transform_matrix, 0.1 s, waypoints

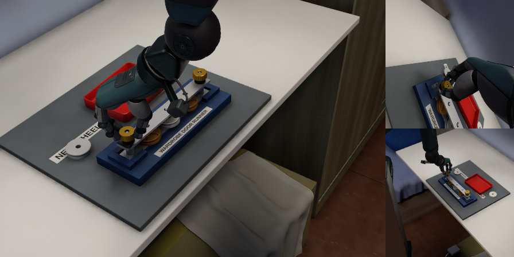R 414 -378 87, -6 -14 -99, 80 -59 3, 18, tips 15 29 124, 23 62 125, 6 63 125. Base. Camera 600 249 639, -34 -68 -65, -88 47 -3
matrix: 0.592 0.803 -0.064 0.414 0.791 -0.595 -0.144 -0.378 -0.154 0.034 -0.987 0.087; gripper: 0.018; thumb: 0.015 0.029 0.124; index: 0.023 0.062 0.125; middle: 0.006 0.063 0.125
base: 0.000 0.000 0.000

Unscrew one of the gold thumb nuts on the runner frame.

matrix: 0.414 0.905 -0.098 0.413 0.857 -0.424 -0.293 -0.379 -0.307 0.038 -0.951 0.087; gripper: 0.004; thumb: 0.019 0.063 0.109; index: 0.021 0.044 0.118; middle: 0.006 0.046 0.117
base: 0.001 0.000 0.000
